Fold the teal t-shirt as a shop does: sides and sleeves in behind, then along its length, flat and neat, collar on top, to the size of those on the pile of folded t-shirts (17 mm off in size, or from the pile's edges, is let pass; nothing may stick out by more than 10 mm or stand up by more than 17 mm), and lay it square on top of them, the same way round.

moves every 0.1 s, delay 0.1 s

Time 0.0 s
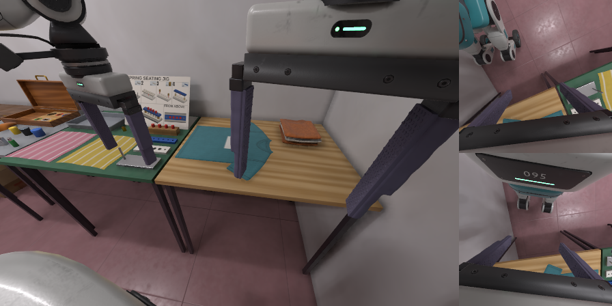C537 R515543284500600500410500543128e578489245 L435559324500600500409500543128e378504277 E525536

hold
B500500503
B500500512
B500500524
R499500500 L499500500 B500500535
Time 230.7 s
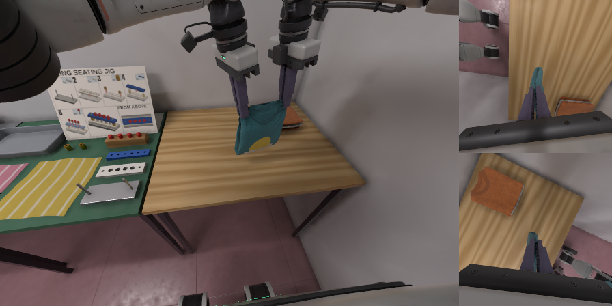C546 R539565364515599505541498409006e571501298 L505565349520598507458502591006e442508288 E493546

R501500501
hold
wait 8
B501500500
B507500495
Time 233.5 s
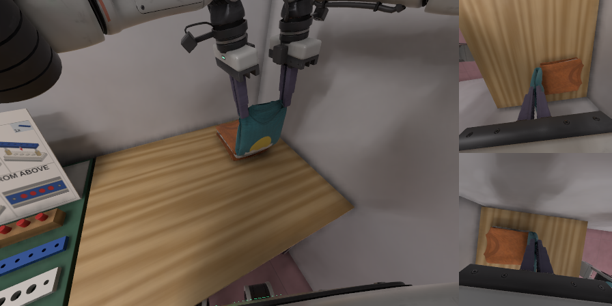C546 R539565364515599505542498409006e571501298 L505565349520598507458502591006e442508288 E493546

hold
hold
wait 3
R499502501 L499502501
R498505502 L499504502
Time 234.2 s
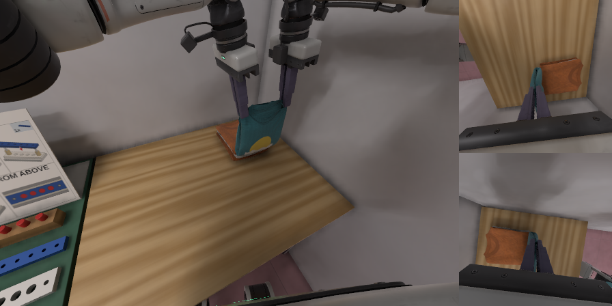C546 R539565364515599505542498409006e570501298 L505565349520598507458502591006e442509288 E493546

R497507503 L498506504
R497507505 L497506505
R496506509501500500500 L495506508
R494506512 L494506511501500501500
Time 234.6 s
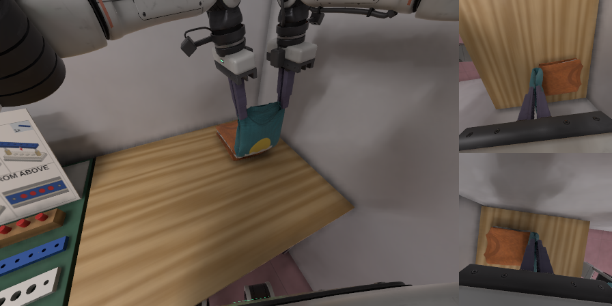C546 R538567366515599505542498409006e568503300 L504567351520598507458502591006e442511289 E493546

R492505517503500501500 L492506516503499502500
R490506520504499502500 L491505520505499502500
R490506521505499503500 L490507521505500502500
R490509520505500502500 L490509520505500502500
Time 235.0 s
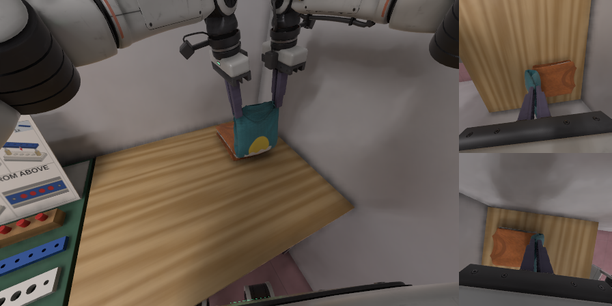C546 R534570373513599509543503410006e563507302 L500570358517598512458496590006e445514290 E493546

R491511519505500502500 L491511519505500502500
R491514518505500502500 L492513518505500502500
R492515518505500502500 L492515517504500502500
R492515517505500502500 L492515517505500502500
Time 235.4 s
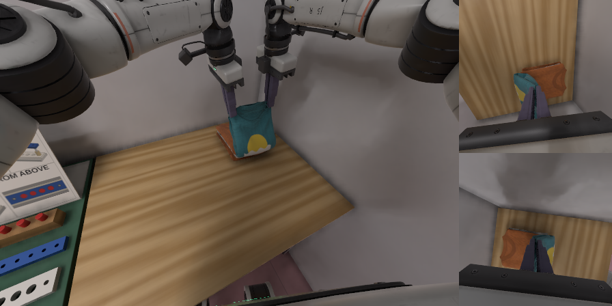C546 R530575382510598516542511410006e559512305 L497575366514597519458489590006e446518291 E493546

R493514516505500502500 L492515516505500502500
R493514516505500502500 L493514515505500502500
R493514514504500502500 L494513515504500502500e505505500
R494513513504500502500 L494513514504500502500e505505501
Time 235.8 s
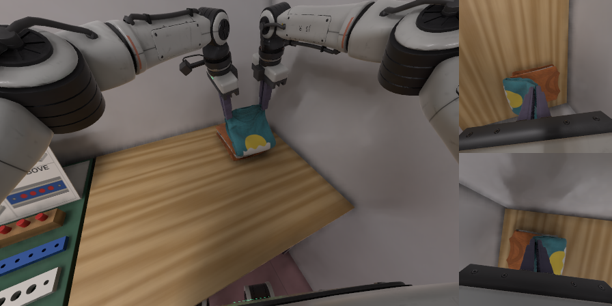C546 R527582389507597523542518411006e556517307 L493582373511596525458482589006e447521292 E493546

R495512512504500502500 L495511512504500502500
R496510511504501502500 L495511510504500502500
R496509509504500502500 L496509509503500502500
R497507507503500501500 L497507507503500501500
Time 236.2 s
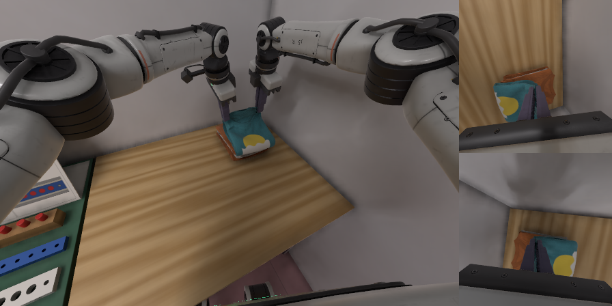C546 R525587394504596528541524412006e556520307 L491587378509595530459476588006e448524292 E493546

R498504504 L498504504
hold
hold
hold
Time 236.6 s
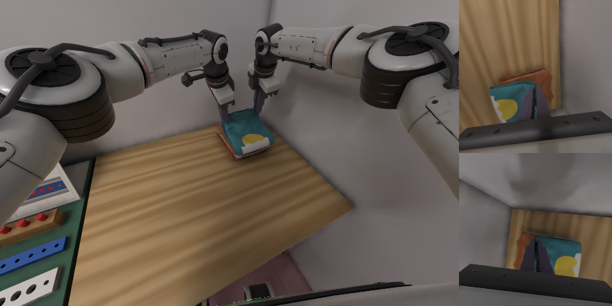C546 R524588395503595530541526412006e555521308 L490589379508594532459474587006e447524293 E493546

hold
hold
hold
R500500499 L500499499
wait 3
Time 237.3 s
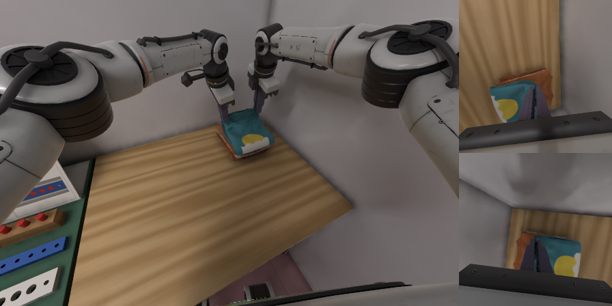C546 R524588395504595530541526412006e555520308 L490588379508594532459474587006e446524293 E493546

hold
L501500500
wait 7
R498503503501500501500 L498503503501500501500
R497506506502500501500 L497506506502500501500
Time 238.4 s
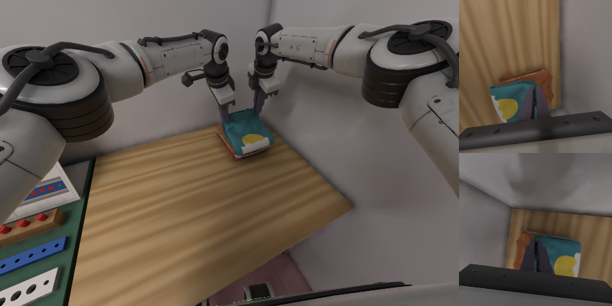C546 R524589395503595530541526412006e555521308 L490589379508594532459474587006e447524293 E493546

R496509509503500501500 L496508508503500501500
R496509510504500502500 L495510510504500502500
R495511510505500502500 L495512511504500502500
R495513511505500502500 L496513511505500502500
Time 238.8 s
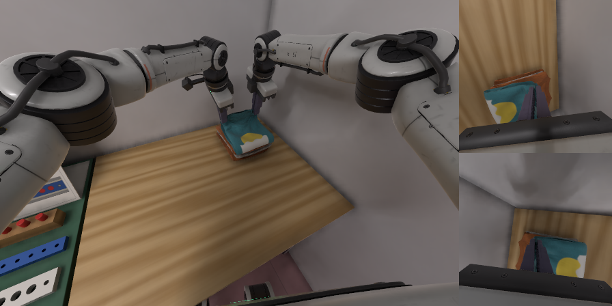C546 R522592398501594534540531414006e555524308 L489593383506593536460469586006e447527293 E493546

R494514511505500502500 L494514511506500502500
R494514511506500503500 L494514511506500502500
R495515511506500503500 L495514511505500503500
R496515510505500503500 L496515510505500503500
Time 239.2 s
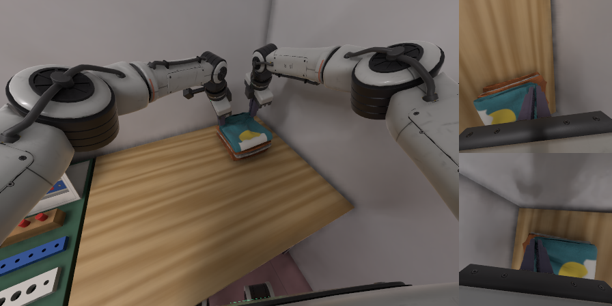C546 R520599403498591541539539417006e555527309 L486599388503590544461461583006e447531294 E493546

R496515509505500502500 L496515509505500502500
R497514507505500502500 L496513507504500502500
R498512505 L497511505504500502500
R499512504502500501500 L499509504
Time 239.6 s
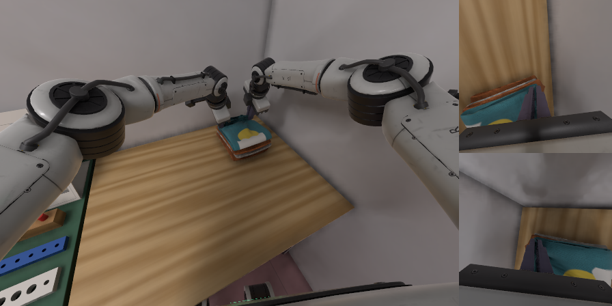C546 R518604407495588548537546419006e556530310 L485605391500587549462454581006e446534294 E493546

L499507502
hold
hold
hold
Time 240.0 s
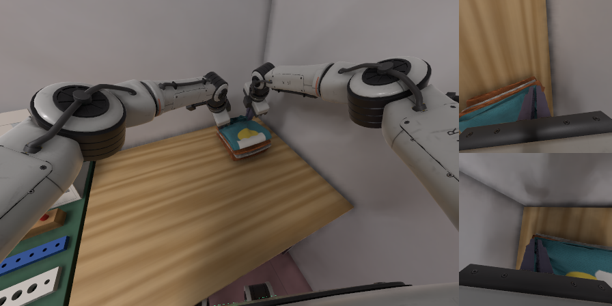C546 R517605408494587549537548420006e556531310 L484605392500586551462453580006e446534295 E493546

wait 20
R501505500 L500503501
R501502501499500499508 L500502501499500500508
R500502502 L499501503
R499501504500500500518 L498500504500500500518
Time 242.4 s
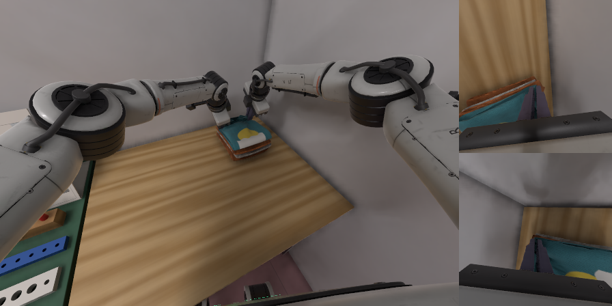C546 R517604408494587549537547420006e556531310 L484605392500586550462453580006e446534294 E493546

R499500505500500500500 L498500505
R498500505500500499525 L497499505500500501525
R498501503 L499500503
R498502503499500500510 L500501503499500500511
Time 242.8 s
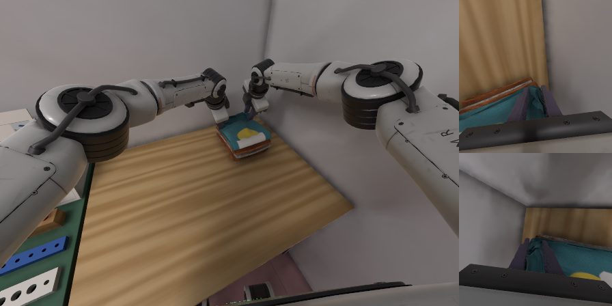C546 R517603409494587549538547420034e553532310 L483604394499586551463452580033e448535294 E493546

R498501504 L499500504
R498502504 L500501503
L500501502
hold
